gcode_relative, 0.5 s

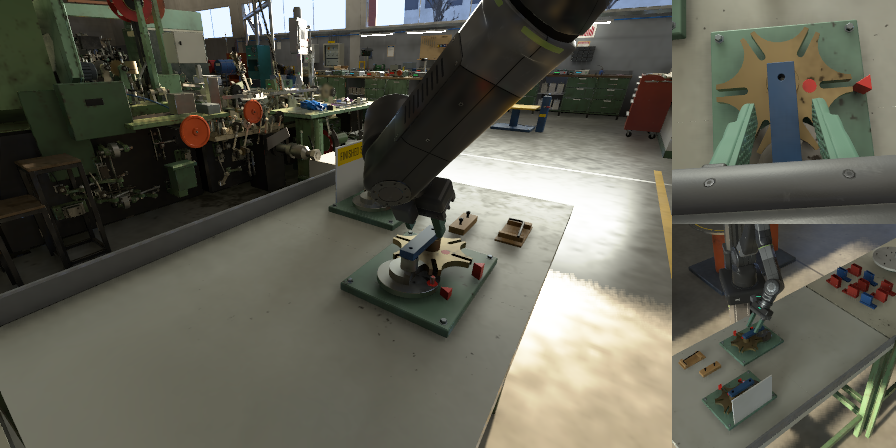R 589 -76 108, 24 -53 -81, -90 -43 2, 46. Base. Camera 171 309 376, 81 -40 -43, -45 -89 -1

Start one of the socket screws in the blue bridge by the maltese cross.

G91 G1 X44.8 Y-90.7 Z12.3 A5.4 B9.6 C-2.1 S49.7
